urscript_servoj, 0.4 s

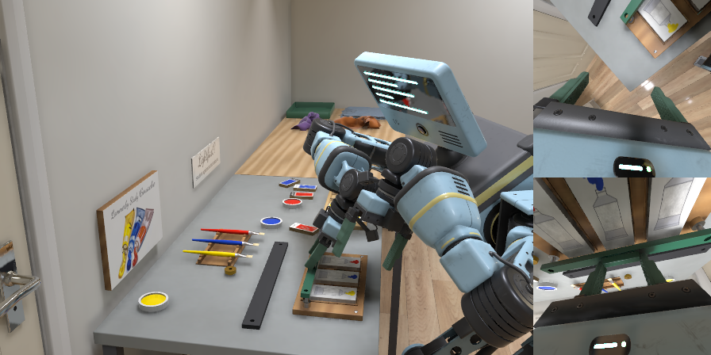R joints 146 3 -96 102 -98 96 117, 497 28 69, 47 -18 -87, 34 94 -2, 59. L joints 126 54 -49 129 -88 115 -9, 448 258 174, 40 1 -92, -90 -17 -40, 110. Torso joints 243. Base. Camera 762 1204 644, -13 -95 -30, -99 14 -1
servoj([2.5507, 0.0525, -1.6772, 1.7857, -1.7177, 1.6754, 2.0442]) # right
rq_move(118) # right
servoj([2.2057, 0.9424, -0.8567, 2.2559, -1.5373, 2.0156, -0.1640]) # left
rq_move(0) # left
set_torso([0.243])
set_base([0.000, 0.000, 0.0000])

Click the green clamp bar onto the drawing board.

servoj([2.5236, 0.0485, -1.6957, 1.7877, -1.7362, 1.6602, 2.0552]) # right
rq_move(141) # right
servoj([2.2052, 0.9430, -0.8566, 2.2553, -1.5377, 2.0151, -0.1652]) # left
set_base([0.000, 0.000, 0.0002])
